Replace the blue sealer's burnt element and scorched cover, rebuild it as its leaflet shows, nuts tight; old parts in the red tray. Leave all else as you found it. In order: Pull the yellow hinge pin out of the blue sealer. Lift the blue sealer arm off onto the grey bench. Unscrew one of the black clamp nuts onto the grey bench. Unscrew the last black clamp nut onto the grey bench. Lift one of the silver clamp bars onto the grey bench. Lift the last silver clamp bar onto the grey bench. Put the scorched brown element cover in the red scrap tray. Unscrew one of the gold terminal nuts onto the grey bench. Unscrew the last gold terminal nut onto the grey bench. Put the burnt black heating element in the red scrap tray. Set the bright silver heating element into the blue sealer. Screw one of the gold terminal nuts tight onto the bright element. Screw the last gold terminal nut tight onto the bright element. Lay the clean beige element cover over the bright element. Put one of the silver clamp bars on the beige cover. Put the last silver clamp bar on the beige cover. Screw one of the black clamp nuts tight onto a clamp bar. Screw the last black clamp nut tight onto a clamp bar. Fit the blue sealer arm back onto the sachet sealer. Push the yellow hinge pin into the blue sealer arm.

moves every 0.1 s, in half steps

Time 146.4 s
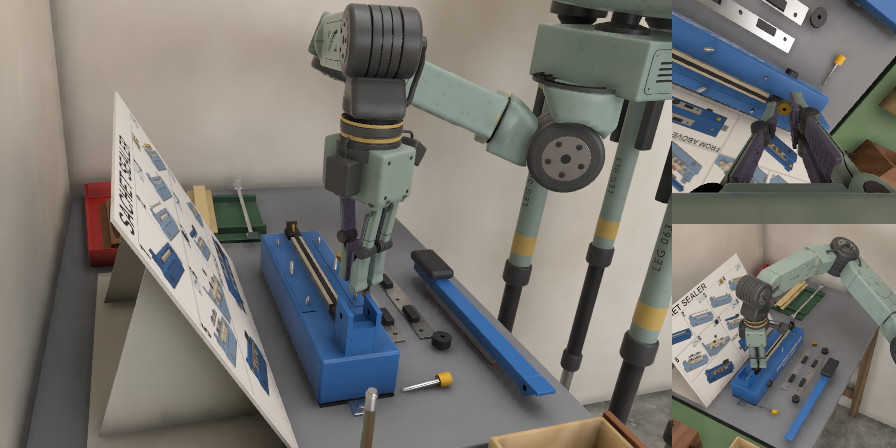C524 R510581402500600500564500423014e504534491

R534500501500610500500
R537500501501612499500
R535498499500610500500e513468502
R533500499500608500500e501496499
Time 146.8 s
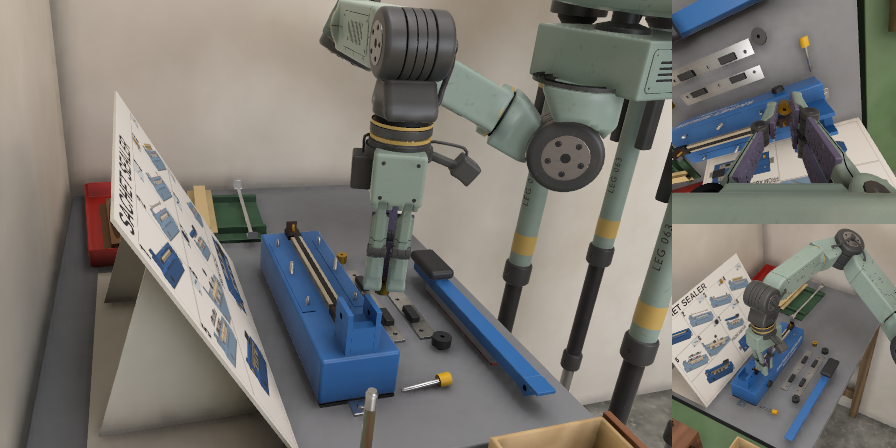C524 R516581402500600500497500400014e507527491

R533500499499610499500e501498499
R534504501500610500500e499502496
R534510501500608500500e500498494
R534532501500610500500e485534490
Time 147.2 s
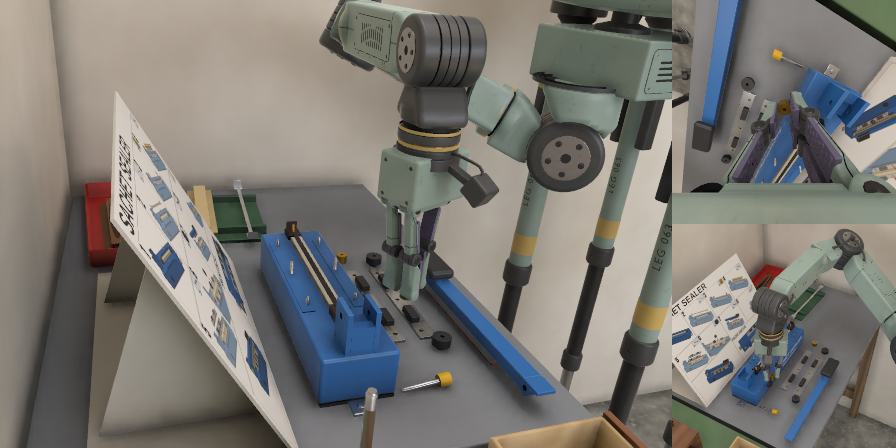C524 R524582402500600500419500441014e507526490

R531554501501606499500e482542487
R527574499501590499500e487528493
R521582499500568500500e494512494
R514578500499544501500e494514494
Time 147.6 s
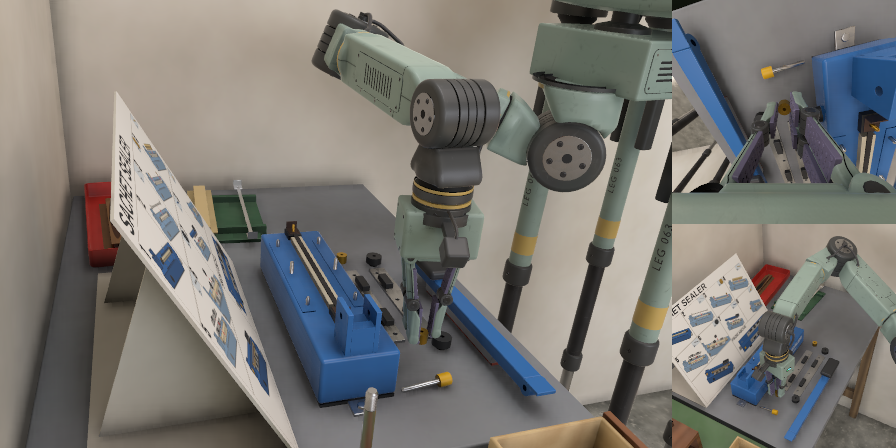C524 R530599402500600501400500497014e504533488

R506562500499520501500
R503538500
hold
hold
hold
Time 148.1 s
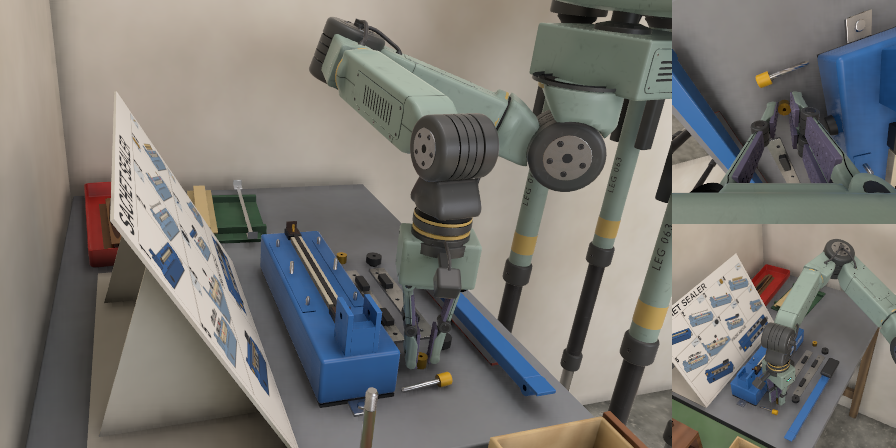C524 R530605402500600500400500502014e503535487

R500500500500502500512
hold
hold
hold
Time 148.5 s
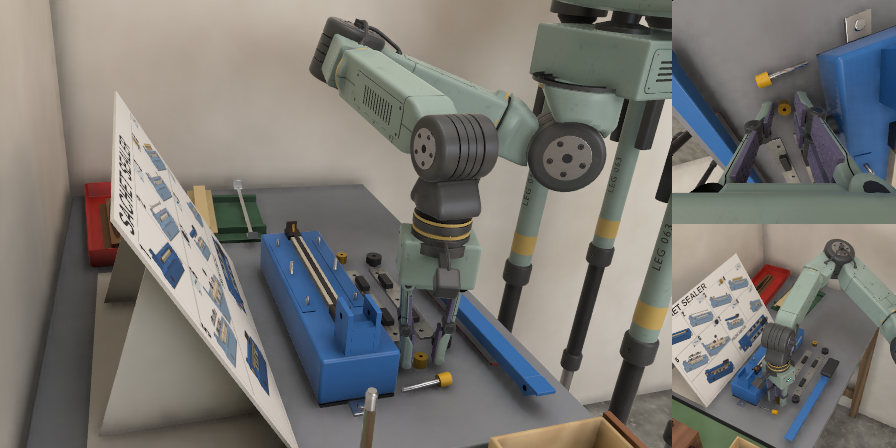C524 R530605402500600500400500503027e503535487

R500496500
R500482500
R497464500500508500500
R492440500501524499500e503496503
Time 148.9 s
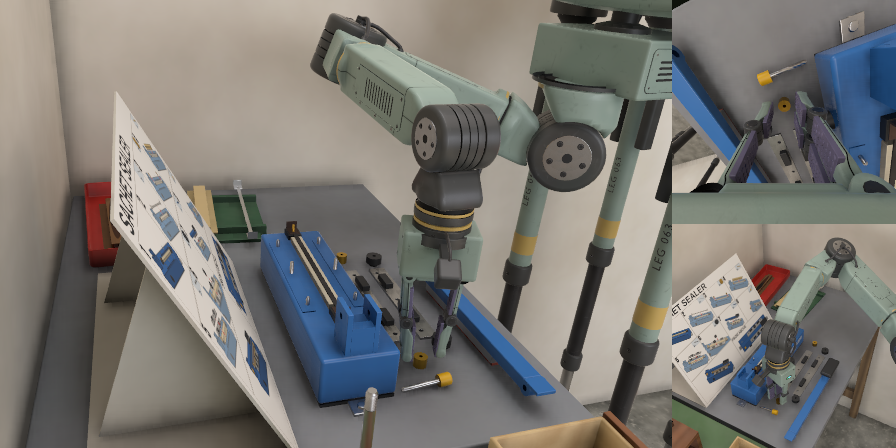C524 R530603402500600500400500503027e504533488

R484420501504546499500e503492503
R477412499504572499500e508478500
R470412498504594499500e511470500
R467426501506606497500e510474502
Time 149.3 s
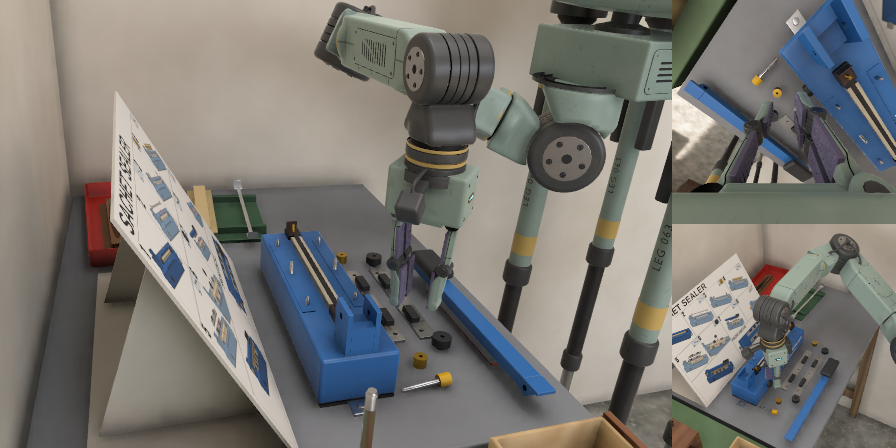C524 R525583402501600502414500551027e506530489

R465444501506614494500e507482502
R466468499504614496500e508482509
R463488499503616494500e503500511
R463498499502614496500e502502517
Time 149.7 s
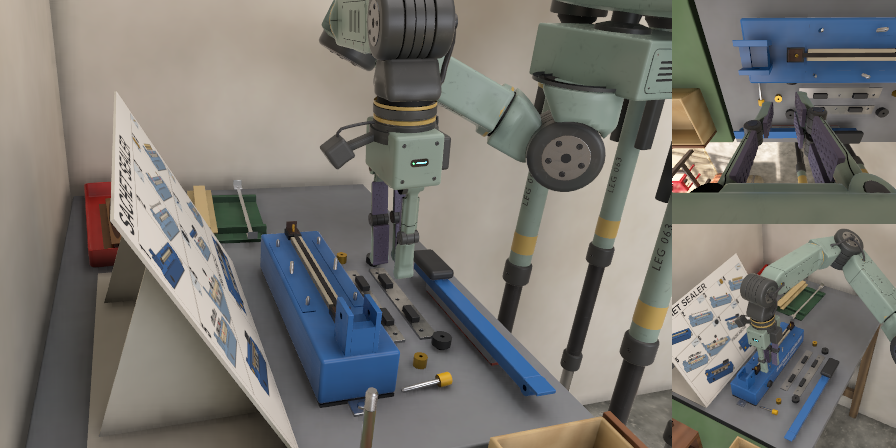C524 R518575402507600501481500598027e507527490

R463500499500616494500e498514518
R465500498500616494500e498514521
R466502499499612496500e497516523
R466502499497608497500e505498526
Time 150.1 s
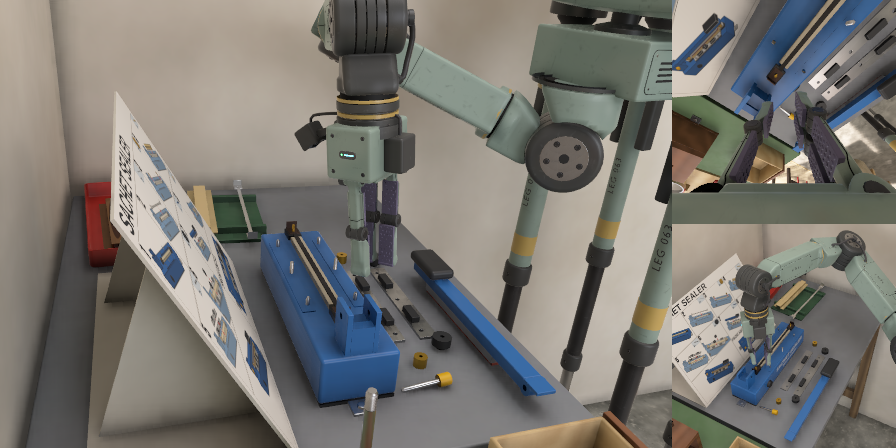C524 R510575401509599494561500580027e507530494

R469508499497598497500e512484524
R477524499499574499500
R486544500497550500500
R492558500497526500500
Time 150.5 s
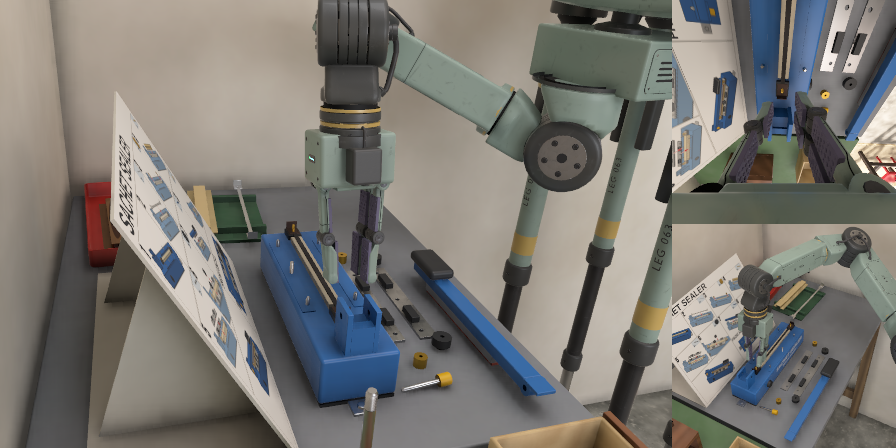C524 R505581401505599487594500534027e508527499

R497558500
R500540500
R500522500500500500500
hold
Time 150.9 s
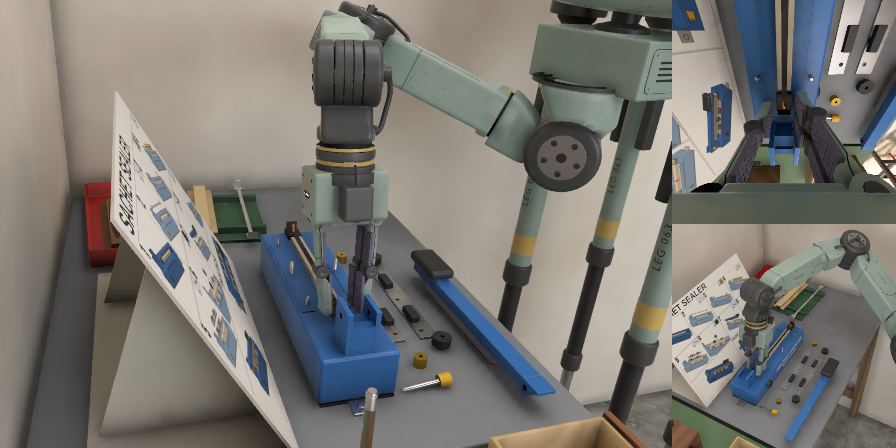C524 R505590401505599487595499531027e507530500

hold
hold
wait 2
R500500500500500500474
hold
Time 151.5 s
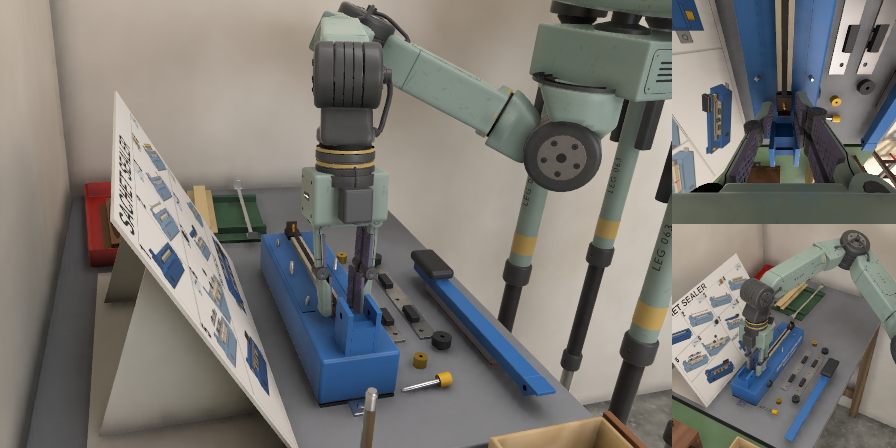C524 R505590401505599487595499531026e507531500

hold
hold
hold
hold
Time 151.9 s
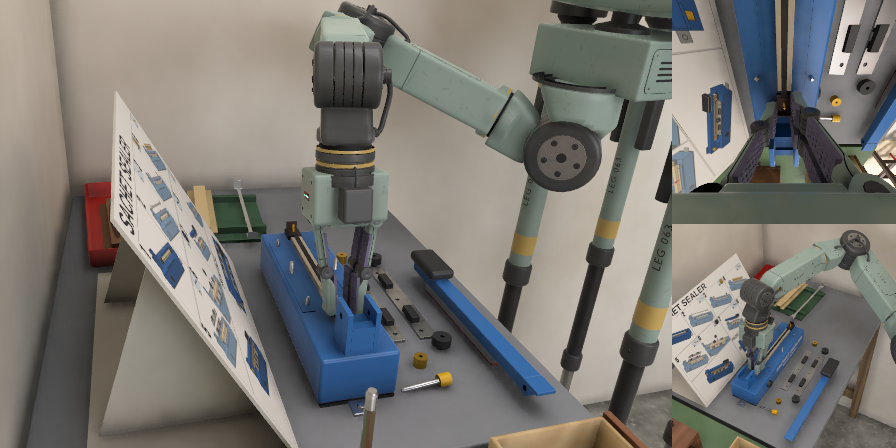C524 R505590401505599487595499531015e507531500

hold
hold
hold
hold
R501496501
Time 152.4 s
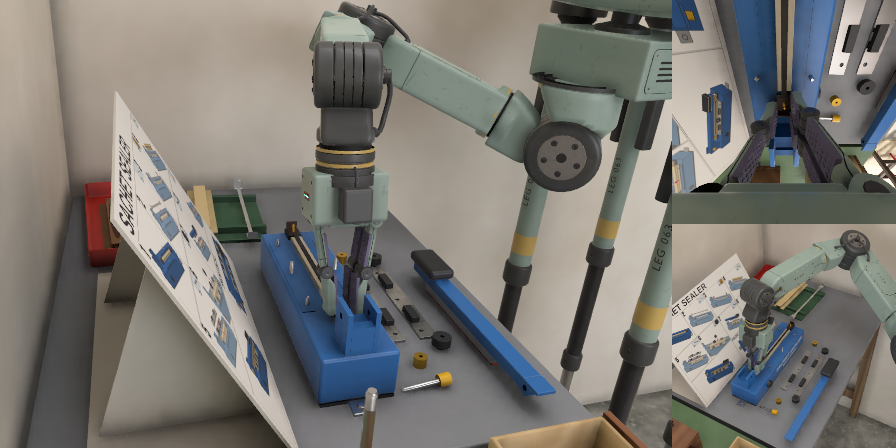C524 R505590401505599487595499531015e507531500

R501486501
R500480500
R500480500
R500484500
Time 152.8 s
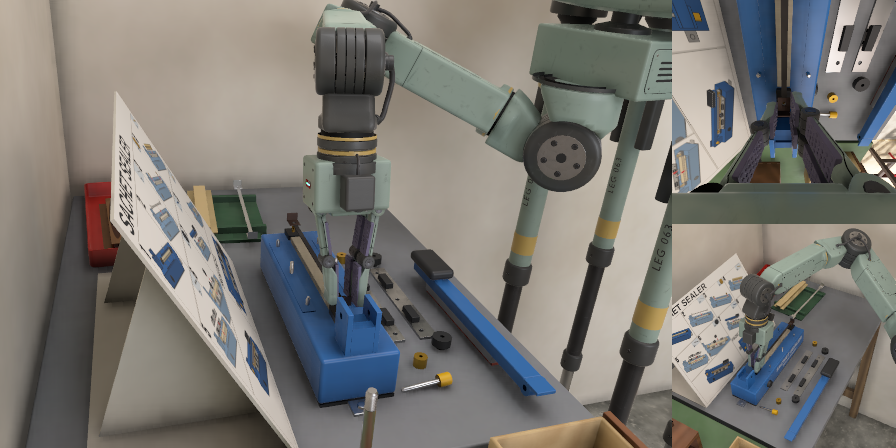C524 R505586401505599487595500531015e508529500

hold
hold
R500500500501500501500
hold
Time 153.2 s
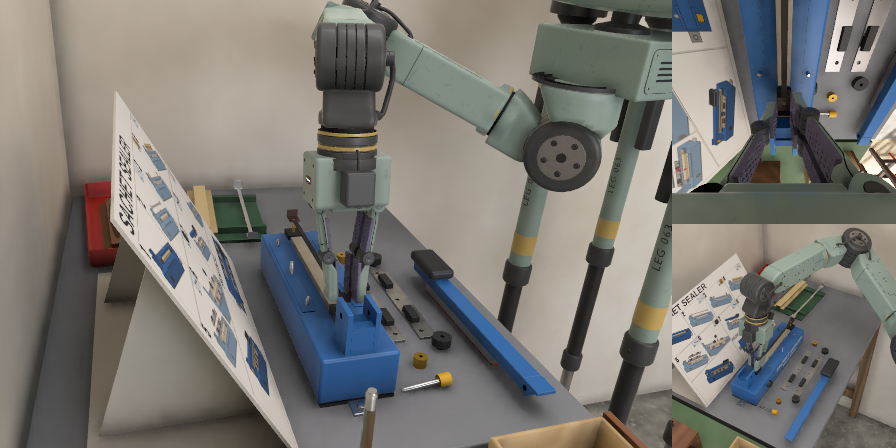C524 R505585401504599487595500531015e508528500

hold
R494488514
R488478534
R477478560e514508556
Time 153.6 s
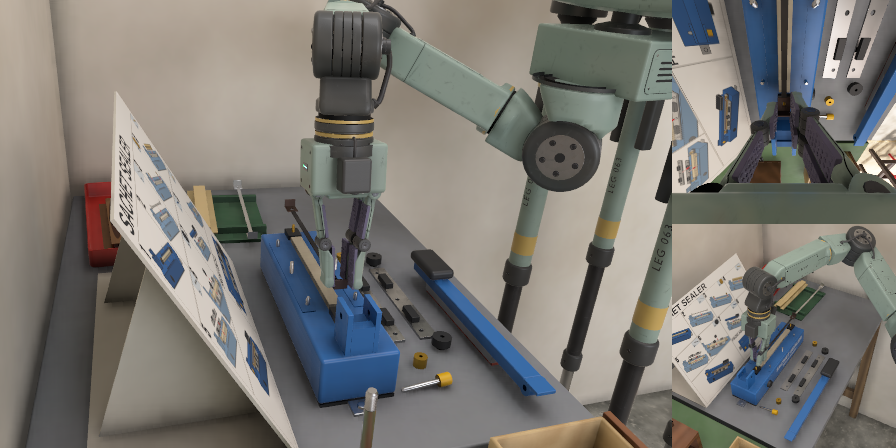C524 R504583405504599487595500530015e510527503

R468486583500498500500
R459492602
R452498612501498499500
R442500616501498499500
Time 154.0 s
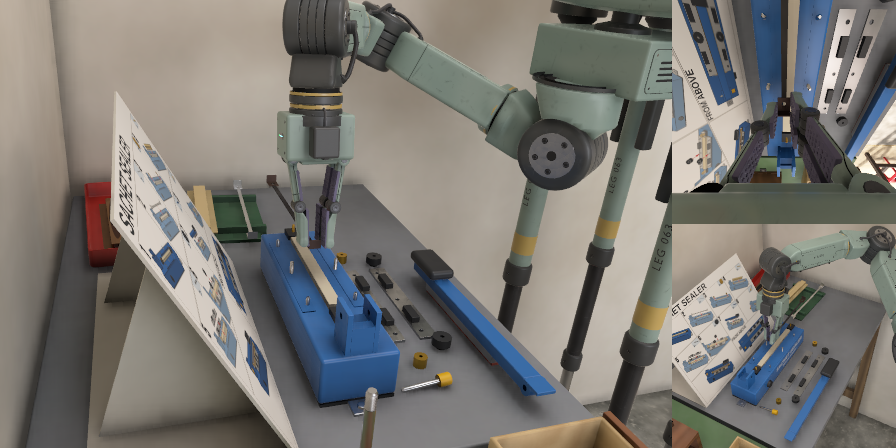C524 R494581429504599486595500532015e516531520

R437502613501496499500e534530570
R430500609
R423500601503498500500
R413500594503498500500
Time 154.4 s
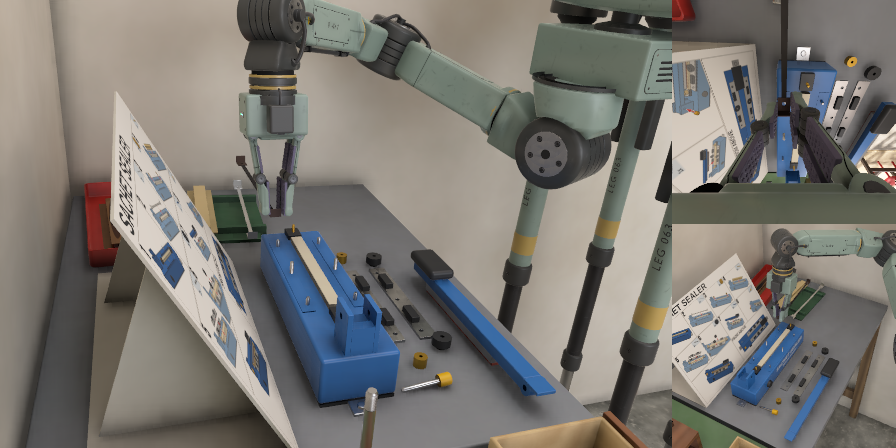C524 R481581449505599487594499534015e523537533

R402502585
R391506571501498501500
R381512555501496501500
R375534534
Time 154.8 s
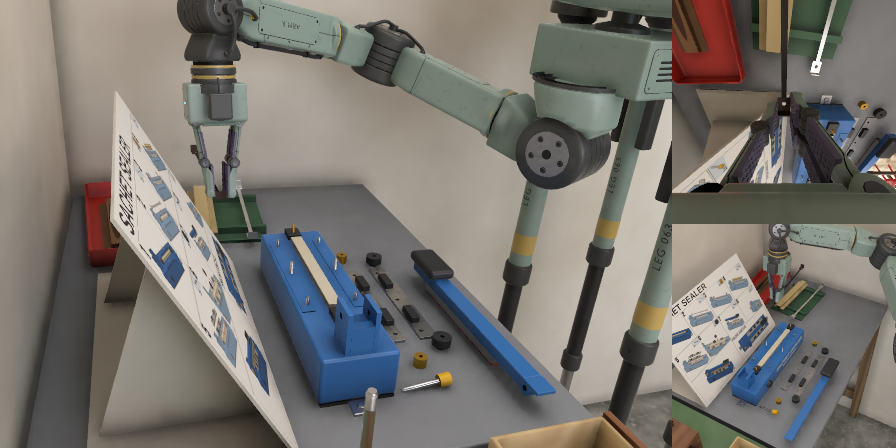C524 R456582466507599487593498536015e521540532

R372556514503498503500
R384564497
R404558486
R432536484501498504500
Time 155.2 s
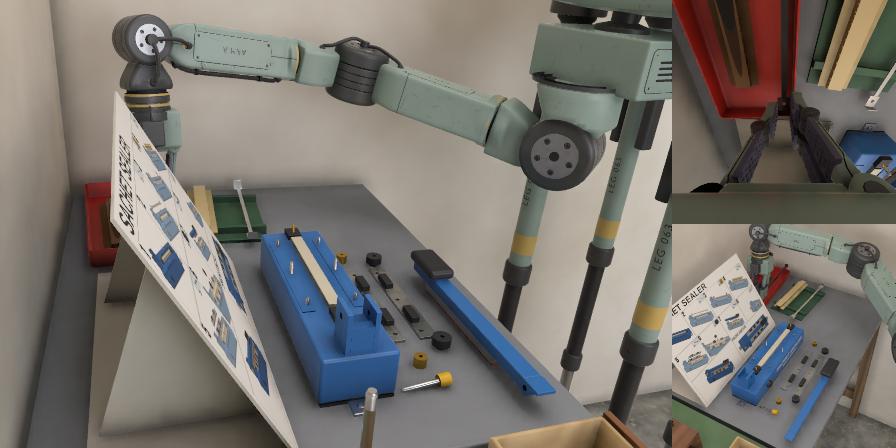C524 R433595466507599488593498537015e509546516

R459518486
R480504491
hold
hold
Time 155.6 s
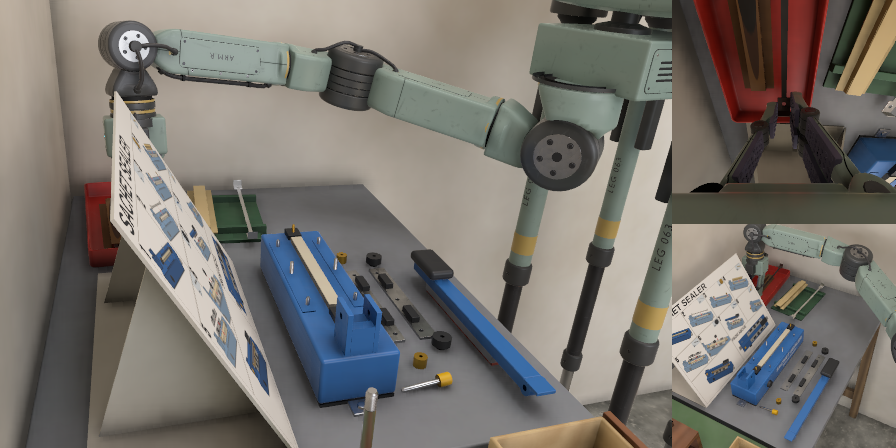C524 R429596465506599488593499537015e506547511

hold
hold
R499512499
R500526500
R500540500
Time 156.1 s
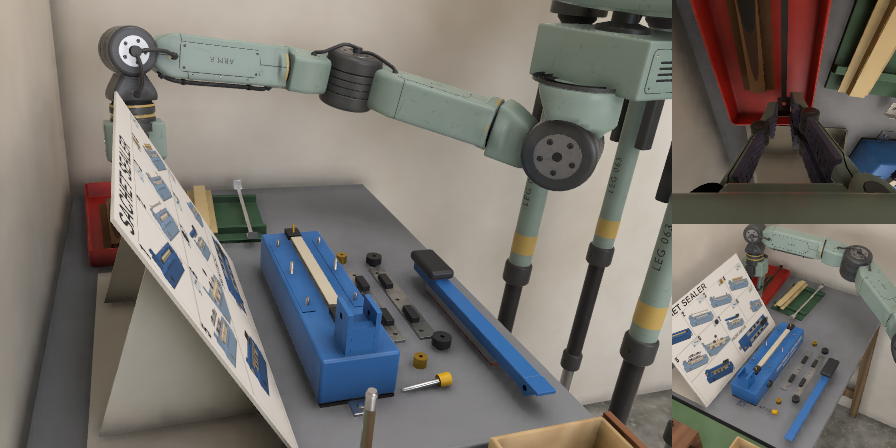C524 R429598464506599488593499537015e506549511

R500546500
R500534500
R500516500
hold
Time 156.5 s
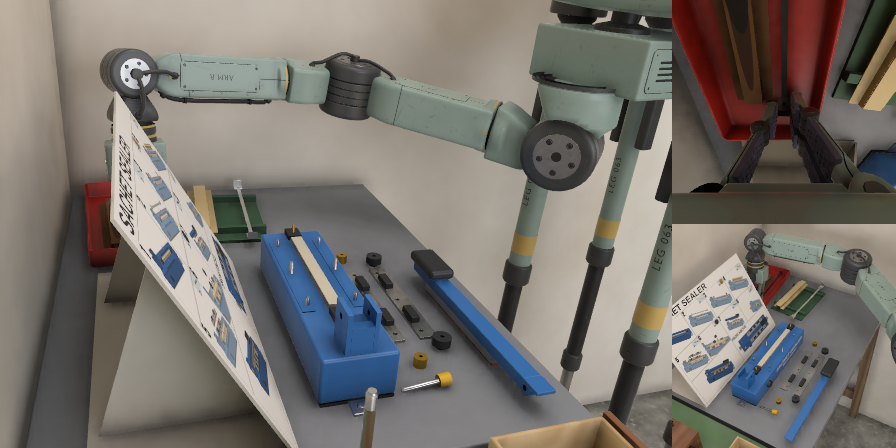C524 R429605464506599488593499537015e506552512

R500502500
hold
hold
R500500500500500500510
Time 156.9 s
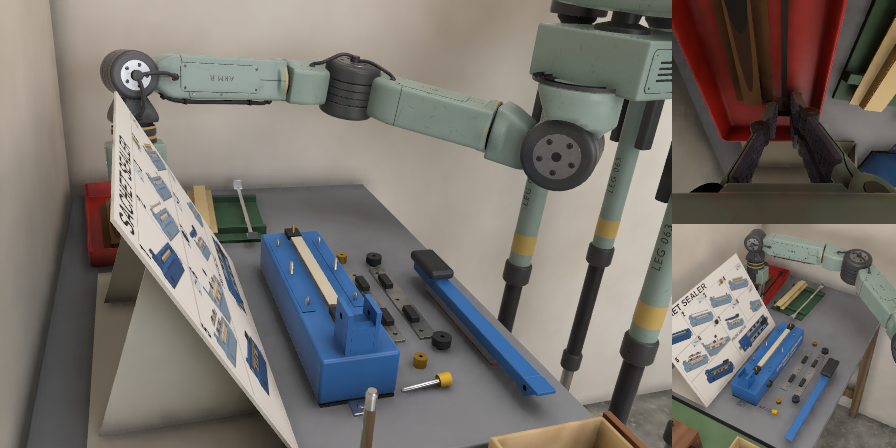C524 R429605464506599488593499537015e506552512

R500500500500500500507
hold
hold
R500496500
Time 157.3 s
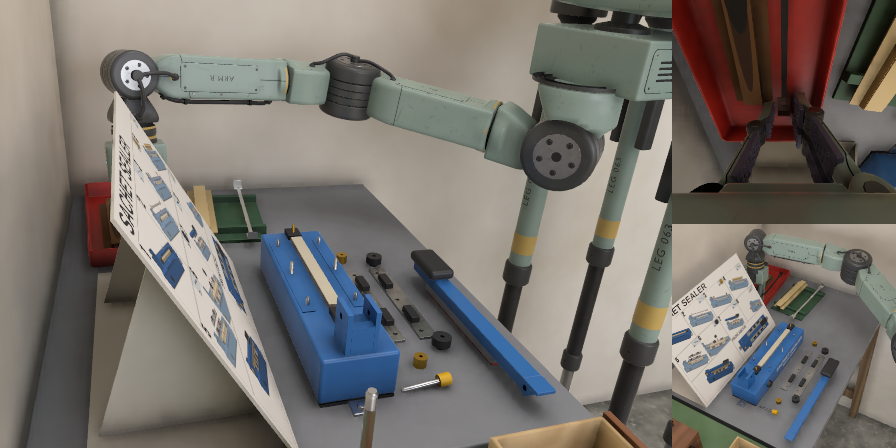C524 R429605464506599488593499537022e506552512

R500486500
R501470501
R507454510501502501500
R514446523
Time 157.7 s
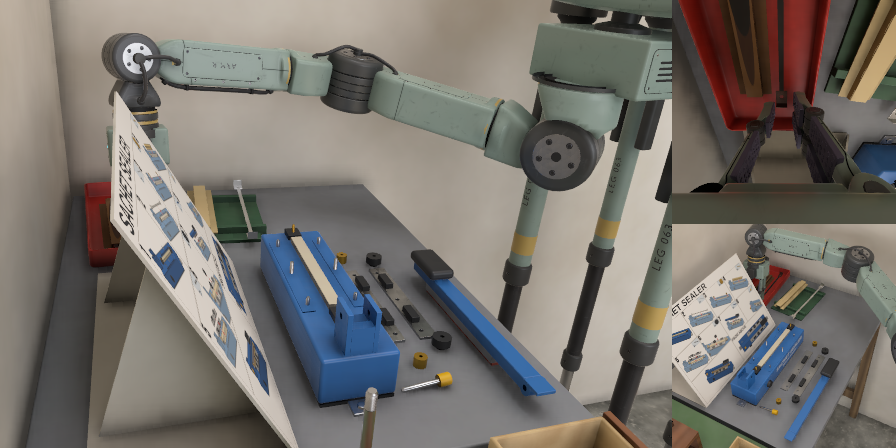C524 R430598466505599489593500537022e507549513

R530456546503504503500e524482549
R545476568504506502500
R559492590507508502500
R567498602507508502500
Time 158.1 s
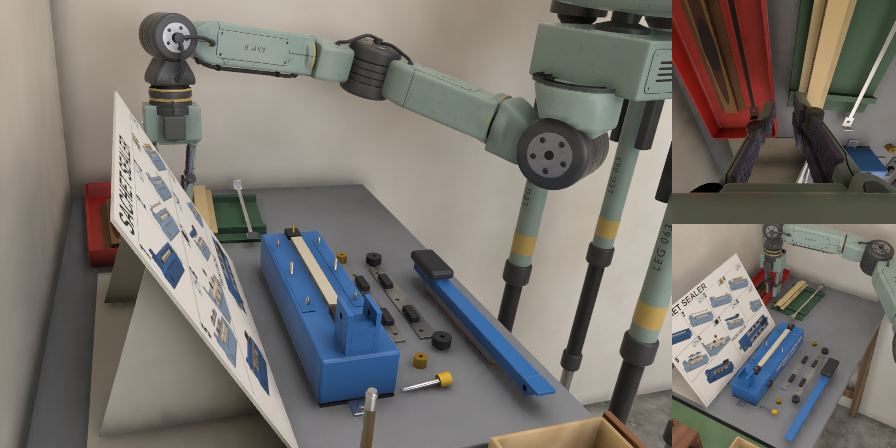C524 R441593481502600493595500532022e515546527

R571502609507508502500
R568504606507508502500
R567512602507508502500
R560518592506508500500
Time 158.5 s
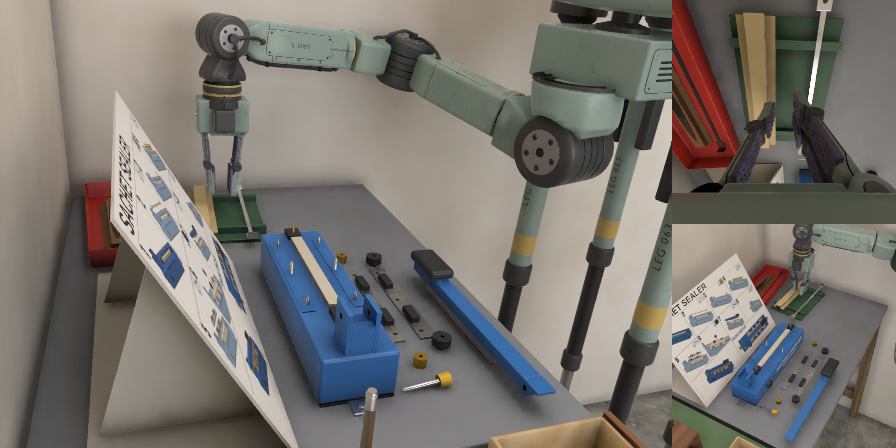C524 R455595503499600498596501527022e533544546

R546516572504506499500
R531508547504504499500
R515502522
R504500507
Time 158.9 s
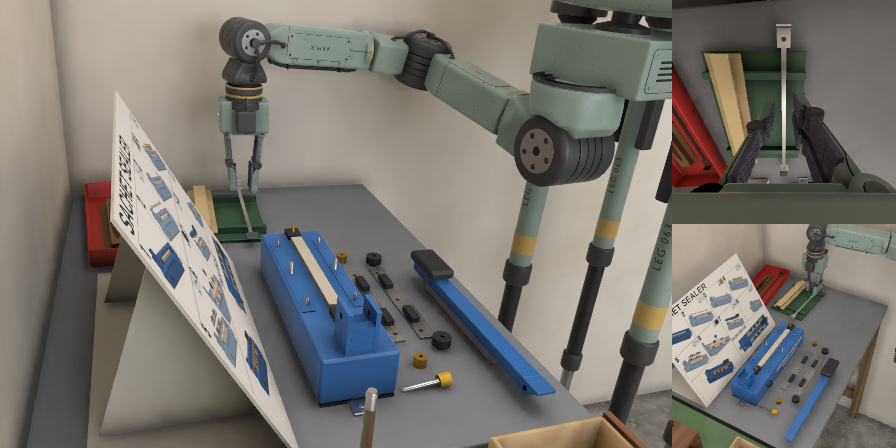C524 R461596512499600500597501524022e542544552

hold
hold
hold
R500512500500500500492
R500524500
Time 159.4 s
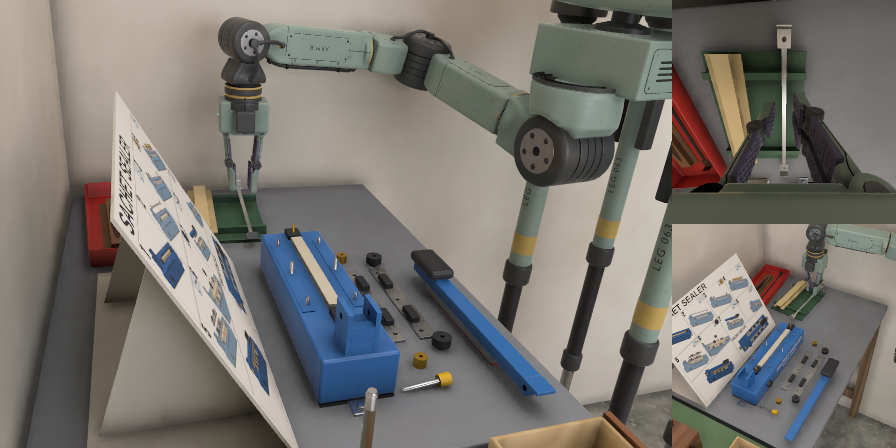C524 R461597512500600500597500524021e542544552

R499536501
R500538500
R500524500
hold
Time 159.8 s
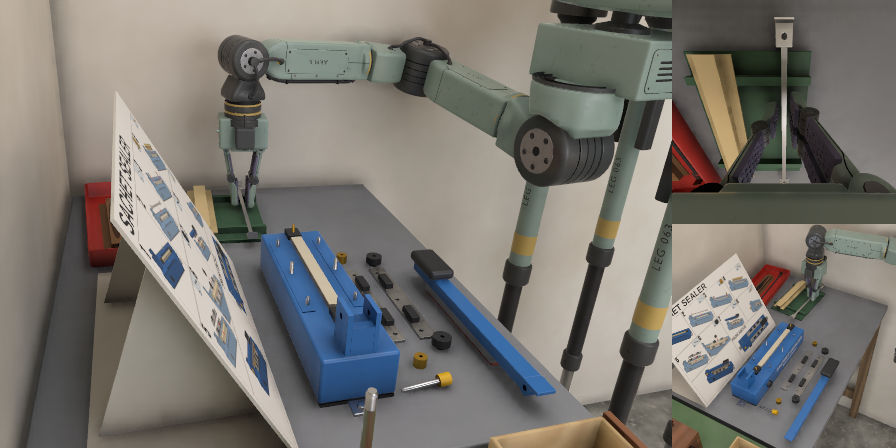C524 R461604512500600500597500524014e541548553

hold
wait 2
R500500500500500500486
hold
hold
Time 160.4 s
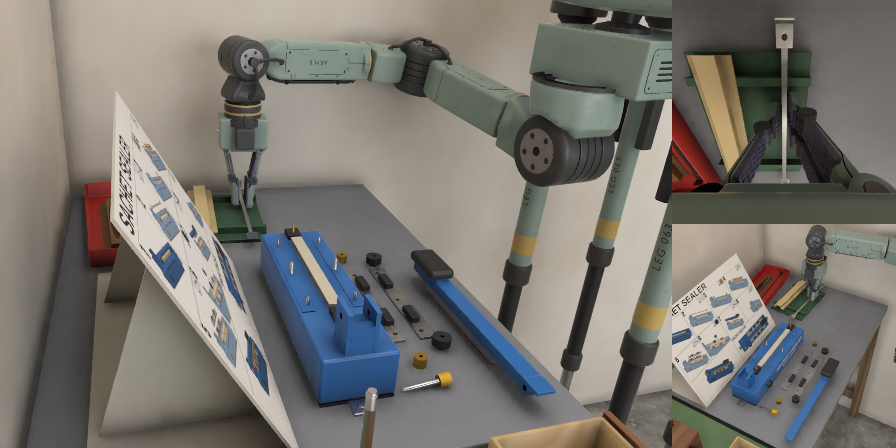C524 R461604512500600500597500524007e541548553

hold
hold
hold
hold
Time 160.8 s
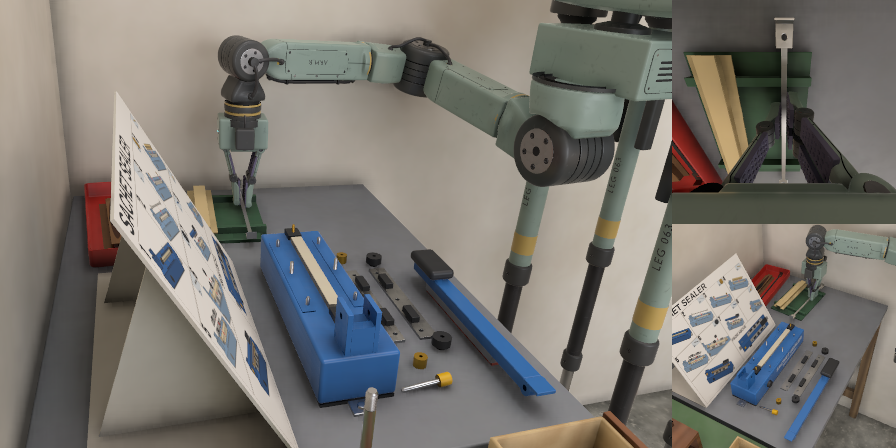C524 R461604512500600500597500524005e541548553

hold
R501492499
R503480497
R507458485e499484496
